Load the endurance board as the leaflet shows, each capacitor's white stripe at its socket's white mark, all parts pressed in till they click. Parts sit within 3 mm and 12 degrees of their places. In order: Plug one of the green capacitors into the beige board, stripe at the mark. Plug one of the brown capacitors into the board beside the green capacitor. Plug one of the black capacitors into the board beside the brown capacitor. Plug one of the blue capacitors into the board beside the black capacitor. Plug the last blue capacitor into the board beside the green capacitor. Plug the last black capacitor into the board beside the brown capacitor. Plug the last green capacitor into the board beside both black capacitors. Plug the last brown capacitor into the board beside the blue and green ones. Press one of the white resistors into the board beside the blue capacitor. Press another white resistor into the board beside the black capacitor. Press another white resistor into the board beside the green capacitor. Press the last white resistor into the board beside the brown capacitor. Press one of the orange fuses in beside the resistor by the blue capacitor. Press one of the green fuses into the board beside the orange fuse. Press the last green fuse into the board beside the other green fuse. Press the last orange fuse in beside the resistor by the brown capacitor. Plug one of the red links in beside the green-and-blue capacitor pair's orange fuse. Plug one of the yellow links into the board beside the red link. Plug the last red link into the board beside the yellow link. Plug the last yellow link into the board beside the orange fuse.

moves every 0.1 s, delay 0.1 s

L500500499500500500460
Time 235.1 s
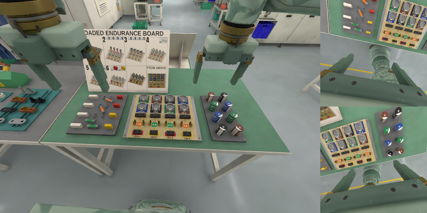C549 R543560327500600500600500494110e603508284 L454546304500600501600500494110e387504279 E504549

L495503501500500500460
R500499499 L488508503500500500460
L477515507500500500488
L465523511
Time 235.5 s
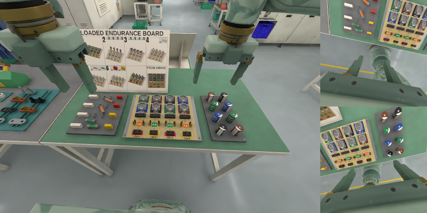C549 R543560327500600500600500494110e603508284 L449549305500600501600500493058e383508277 E504549

L458529513
L456530513
L456530513
L456529513
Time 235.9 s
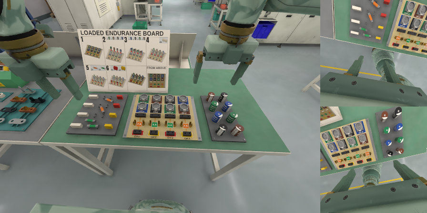C549 R543559327500600500600500494110e603508284 L431562311501600500600499493058e373521269 E504549

L456530514500499501500
L456530514
L456530514
L456529514
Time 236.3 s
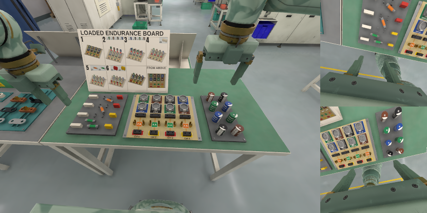C549 R543559327500600500600500494110e603508284 L412575318500600500600500494058e368531261 E504549

L462525512
L471518509
L482511506
L490507503
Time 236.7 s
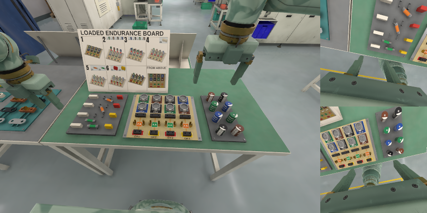C549 R543559327500600500600500494110e603508284 L400583322500600500600499494058e366534258 E504549

L495503502
hold
hold
L500500499
hold
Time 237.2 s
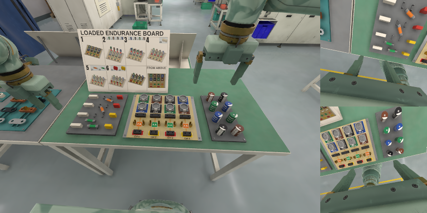C549 R543559327500600500600500494110e603508284 L398584322500600500600500494058e366534257 E504549

hold
R499500499500500501500 L500499500
R497501499500501502500
R493501499500502505500
R490501498499502507500e504504499
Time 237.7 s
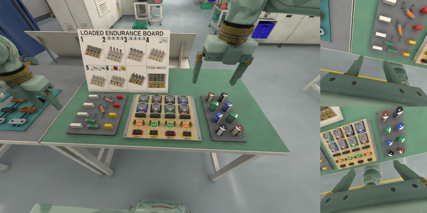C549 R542560327497600500600503493110e603509284 L398584323500600500600500494058e366534257 E504549

R487501497498503510500e504502498
R483501497498504513500e506505498
R479500497498506516500e507509499
R476497496497508518500e508509498
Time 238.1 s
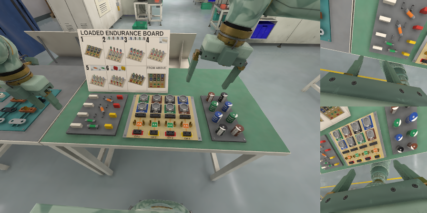C549 R535560326479598497597520487110e605511284 L398584323500600500600500494058e366534257 E504549

R473493496495510521500e509509497
R470489497494512523500e511511496
R469484497493514526500e511512496
R469479499490516528500e512513495
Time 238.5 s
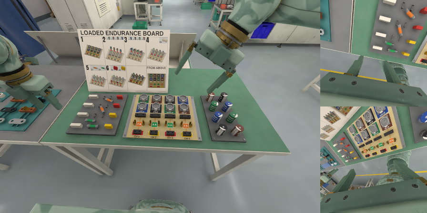C549 R522556324448585496582548468110e609515283 L398584323500600500600500494058e366534257 E504549

R470472502487518531500e512516495
R473465506485521533500e513517495
R479459511482523534500e515518492
R487454516479525535500e514516491
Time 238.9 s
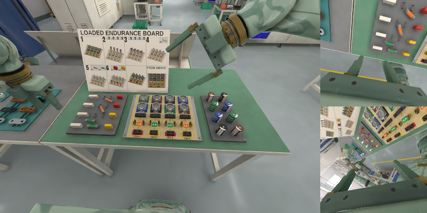C549 R511542327415553501540566436110e614521280 L398584323500600500600500494058e366534257 E504549

R497451523475527537500e514516490
R508451530472528538500e515519489
R520455537470529539500e514520489
R533461543468529540500e514517487
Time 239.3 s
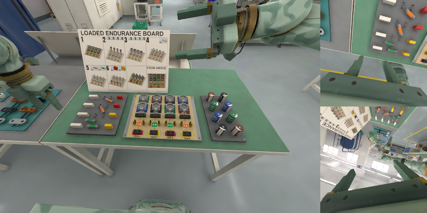C549 R513522339404509527478538410110e620527276 L398584322500600500600500494058e366534257 E504549

R545469545466530540500e514515485
R557482546464530540500
R564496545463530540500
R559508542461528540500
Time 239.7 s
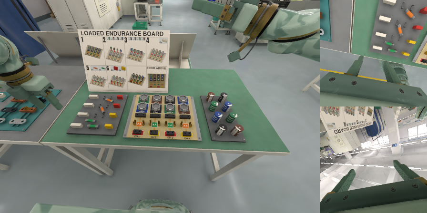C549 R535515359428485568439466428110e625534270 L398584323500600500600500494058e366534257 E504549

R537515537458524541500
R510522530457520541500e486495519
R493528523457519539500e480488525
R488535515458520535500e477483525
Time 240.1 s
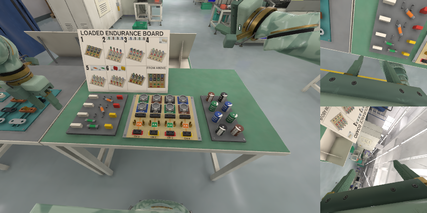C549 R543523372458504591464407488110e621532275 L398584322500600500600500494058e366534257 E504549

R491539505460522531500e477483522
R510545496462526528500e485488513
R542553489462532529500e502500498
R572560480463537529500e517512484
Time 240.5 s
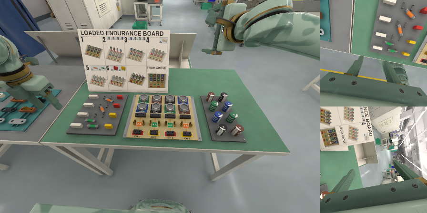C549 R548543372483543588515412546110e617529280 L399584323500600500600500494058e367534257 E504549

R584561468465540528500e525520475
R579556457467539524500e524518472
R568549450469537520500e521514472
R559541447472535517500e519511471
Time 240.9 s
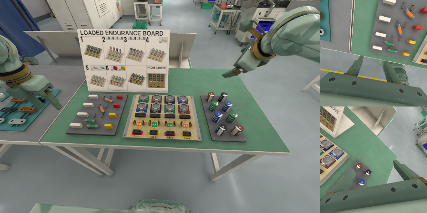C549 R581567356504579561571455554110e626536268 L398584323500600501600500494058e366534257 E504549

R551535446475532514500e516510473
R544527447478529511500e514508473
R537522449480526510500e512506474
R532517452482523509500e511504474
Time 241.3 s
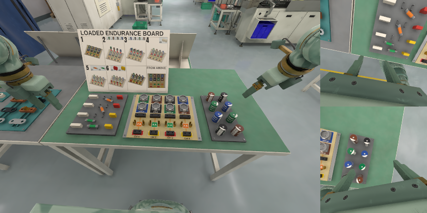C549 R600579334507595529595484528110e633540256 L398584323500600500600500494058e366534257 E504549

R527512456484520508500e509504476
R522509462486517506500e507503479
R518506467488514504500e506500481
R514504473491511503500e504499486
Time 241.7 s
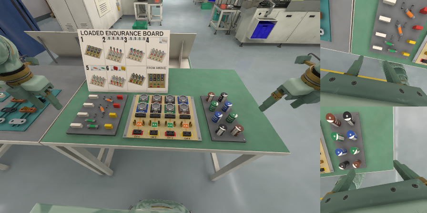C549 R610583317503600508600497505110e636541246 L398584323500600500600500494058e366534257 E504549

R510502479493509503500e503500488
R508501485495507502500e502501491
R505500491497504501500
R502500496
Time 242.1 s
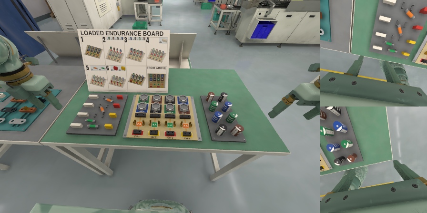C549 R613584311500600501600500494110e638541242 L398584323500600500600500494058e366534257 E504549

hold
hold
hold
R500499499 B503505500
B508517501
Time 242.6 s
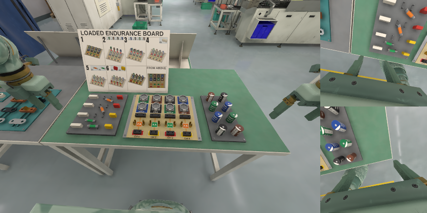C549 R613584310500600501600500494110e637541242 L398584323500600501600500494058e366535258 E504549

B514530503
B519541504
B523548504
B524550503
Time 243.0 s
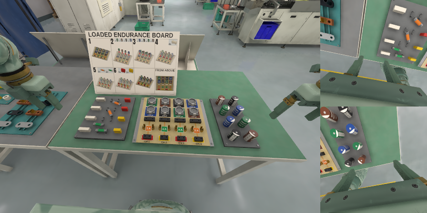C549 R613584310500600500600500494110e638541242 L398584323500600500600500494058e366534257 E504549

R500500500 B523548503
B520542503
B516532503
B509519502
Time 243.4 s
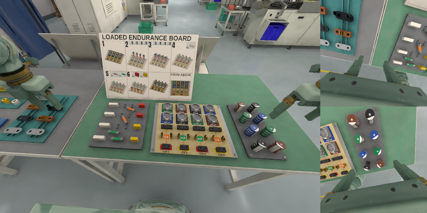C549 R613584310500600500600500494110e639541242 L399585323501600500600500494058e367534257 E504549

hold
hold
hold
hold
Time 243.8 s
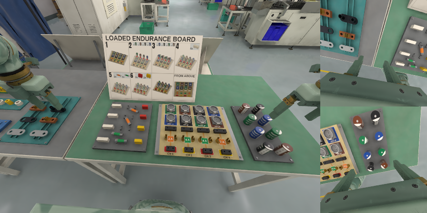C549 R613584310500600500600500494110e637541242 L398584323500600501600500494058e366534258 E504549

hold
hold
hold
E493500
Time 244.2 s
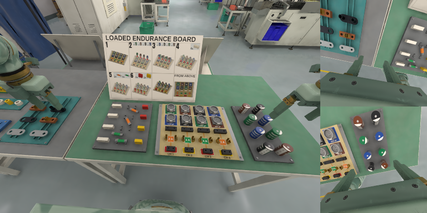C549 R613584310500600500600500494110e637541242 L398584323500600500600500494058e366534257 E504549

E471501
E441501
E415502
E408502
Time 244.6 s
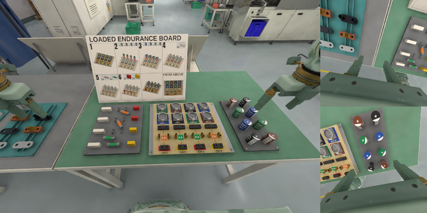C549 R596584330500600500599500514110e633541268 L383584301500600500599500514058e363534231 E492549

E424502
E454501
hold
hold
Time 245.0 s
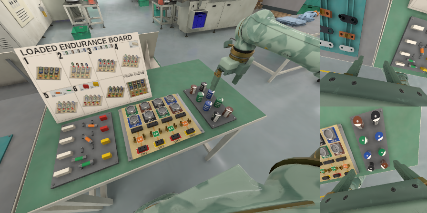C550 R567584351500600500592500538110e619541301 L368584269500600500592500539058e368534196 E478550

hold
hold
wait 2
R498500502500492500460
R496500504500485500460
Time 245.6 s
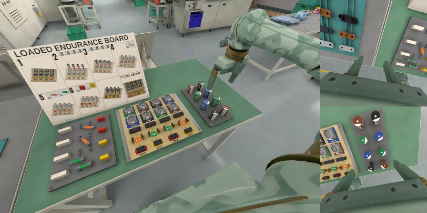C550 R566584352500600500592500540110e618541302 L368584268500600500592500539058e368534195 E477550

R495499506500482500460
R493499508500482500479
R490499511500481500500
R487500515500481500500
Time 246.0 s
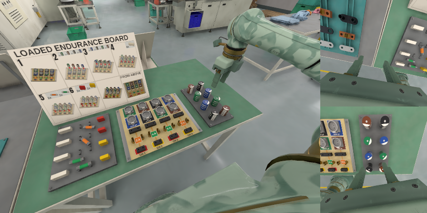C550 R563584355500600500578500563049e614542306 L368584268500600500592500539058e368534195 E477550

R484501518500482500500
R483503518500482500500
R485508516501482500500
R488514514501482499500
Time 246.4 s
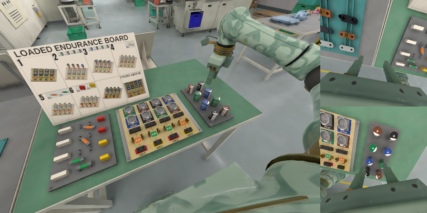C550 R556585362499600499557501582049e607546313 L368584268500600500592500539058e368534195 E477550

R491521511501482499500
R493526508500482500500
R495529506500482500500
R497528504501482500500
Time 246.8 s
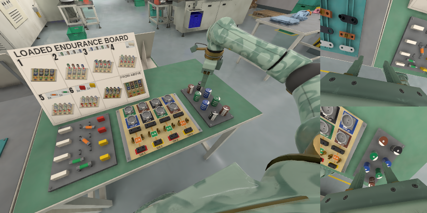C550 R552595367500600499533501594049e602552315 L368584268500600500592500539058e368534195 E477550

R499524501501482500500
R500518500500481500500
R500511500500482500500
R500507500500483500500
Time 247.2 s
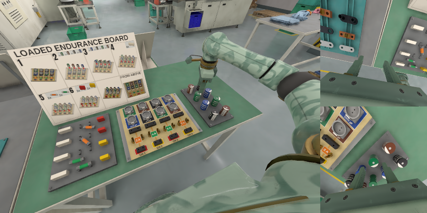C550 R552605368500600499506501600049e601557314 L368584268500600500592500539058e368534195 E477550

R500505500500490500500
R500504500
R500502499501500500500
hold
